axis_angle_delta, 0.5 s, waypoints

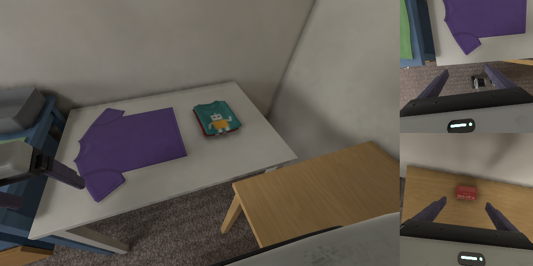R 126 -805 862, 2 -24 -97, -100 -7 0, 122. L 364 270 978, 17 2 -99, 11 -99 0, 112. Base. Head -14 49. Camera 146 -19 1335, 64 -16 -75, -25 -97 0

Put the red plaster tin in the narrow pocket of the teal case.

right position: 0.0 -0.7 -2.0; rotation: 0.16 -0.48 -0.86 0.3
left position: 0.0 0.0 0.0
base: 0.0 0.0 0.0
head: 0.1 0.0
